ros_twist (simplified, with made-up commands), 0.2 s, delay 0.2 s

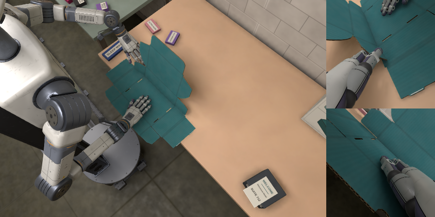R 274 -128 753, 34 10 -93, 89 27 36, 30, tips 56 104 74, 26 144 97, 4 154 101, -18 145 97, -40 123 86. L 456 142 824, 0 5 -100, -6 100 5, 31, tips 57 -102 76, 26 -143 97, 4 -153 102, -18 -145 97, -40 -123 85. Camera 140 -618 1933, 20 33 -92, 75 -66 -7

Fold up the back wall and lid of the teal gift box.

right_twist: {linear: {x: 0.000, y: -0.001, z: 0.000}, angular: {x: 0.00, y: 0.00, z: 0.00}}
right_gripper: {position: 0.015}
right_thumb: {thumb_x: 0.000, thumb_y: 0.000, thumb_z: 0.000}
right_index: {index_x: 0.000, index_y: 0.000, index_z: 0.000}
right_middle: {middle_x: -0.001, middle_y: -0.006, middle_z: 0.005}
right_ring: {ring_x: 0.000, ring_y: 0.000, ring_z: 0.000}
right_little: {little_x: 0.000, little_y: 0.000, little_z: 0.000}
left_twist: {linear: {x: -0.135, y: -0.070, z: 0.020}, angular: {x: 0.02, y: 0.00, z: 0.37}}
left_gripper: {position: 0.029}
left_thumb: {thumb_x: -0.011, thumb_y: -0.003, thumb_z: -0.004}
left_index: {index_x: 0.001, index_y: 0.003, index_z: 0.008}
left_middle: {middle_x: 0.000, middle_y: 0.000, middle_z: 0.000}
left_ring: {ring_x: 0.000, ring_y: 0.000, ring_z: 0.000}
left_little: {little_x: 0.000, little_y: 0.000, little_z: 0.000}
